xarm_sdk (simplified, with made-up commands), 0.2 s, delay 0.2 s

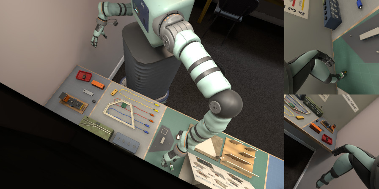R 282 -181 123, 0 0 -100, 90 43 0, 81, tips 13 -10 103, 18 89 104, 3 90 105. L 191 663 57, -5 45 -89, -99 7 9, 35, tips 13 -15 104, 17 -63 105, 4 -64 105. Base. Camera 370 576 932, -21 -34 -92, -91 41 6
right.set_servo_cartesian([282.4, -180.9, 123.1, 180.0, 0.0, 115.3])
right.set_gripper_position(850)
right.move_thumb(12.6, -10.4, 103.3)
right.move_index(17.8, 89.0, 104.3)
right.move_middle(3.4, 89.6, 105.3)
left.set_servo_cartesian([191.4, 663.2, 56.9, 174.2, 26.6, -96.8])
left.set_gripper_position(371)
left.move_thumb(12.7, -15.5, 104.3)
left.move_index(17.3, -63.0, 105.3)
left.move_middle(3.5, -63.6, 105.2)
base.move(0.0, 0.0, 0.0)

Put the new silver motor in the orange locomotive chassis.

right.set_servo_cartesian([282.3, -180.9, 123.2, 180.0, 0.0, 115.3])
left.set_servo_cartesian([191.5, 668.7, 51.3, 174.2, 26.6, -96.8])
left.set_gripper_position(374)
left.move_thumb(13.1, -15.7, 104.2)
left.move_index(17.2, -63.1, 105.3)
left.move_middle(3.8, -63.0, 105.1)
base.move(-0.1, 0.0, 0.0)
